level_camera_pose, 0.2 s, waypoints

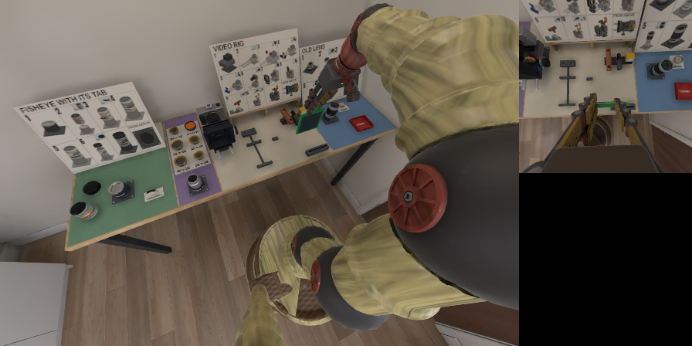R 203 431 523, -12 94 32, 93 -1 38, 35. Base. Camera 713, 0 87 49, 100 0 0
R551608381488594532593499538035 B500500500

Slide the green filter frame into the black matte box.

R531593381487594531592500538000 B499500500
